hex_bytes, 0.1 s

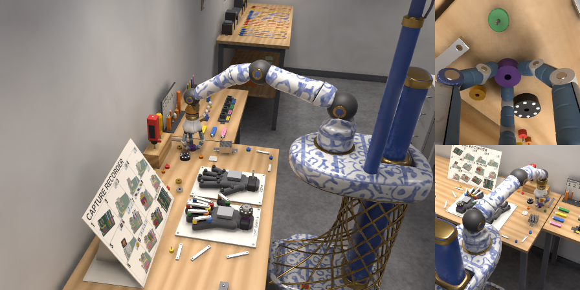R -92 993 1550, 0 100 0, 25 0 -97, 27, tips 0 -21 146, 19 11 146, -19 10 146. Base. Camera 1013, 1 54 84, 100 -3 0

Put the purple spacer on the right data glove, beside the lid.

809817790800800800EA780080080080080080080280D811800800800
